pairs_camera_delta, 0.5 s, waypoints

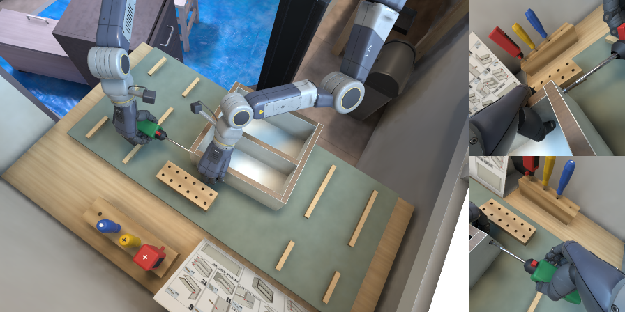R -246 -75 783, 31 9 95, -44 90 5, 36, tips 15 19 125, 22 69 125, 4 70 125, -13 69 122, -28 67 109. L -73 42 810, -4 32 94, 49 -81 30, 10, tips 15 -30 124, 22 -54 125, 3 -55 125, -13 -55 121, -28 -54 109. Base. Camera 840, 7 -35 -93

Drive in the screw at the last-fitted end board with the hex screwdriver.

R: position x=+7 y=+2 z=-1 rotation rx=+1.4 ry=+1.3 rz=-0.4 grip=-15 thumb thumb_x=+8 thumb_y=+53 thumb_z=-26 index index_x=-1 index_y=-24 index_z=-8 middle middle_x=+1 middle_y=-13 middle_z=-4 ring ring_x=+0 ring_y=-6 ring_z=-1 little little_x=+0 little_y=-3 little_z=+0 | L: position x=-2 y=-3 z=+6 rotation rx=+1.0 ry=+0.1 rz=-0.2 grip=-10 thumb thumb_x=+4 thumb_y=-31 thumb_z=-12 index index_x=-2 index_y=+14 index_z=-6 middle middle_x=+1 middle_y=+7 middle_z=-4 ring ring_x=+0 ring_y=+5 ring_z=-3 little little_x=+1 little_y=+1 little_z=+0 | base forward=+0 left=+0 turn_left=+0.0
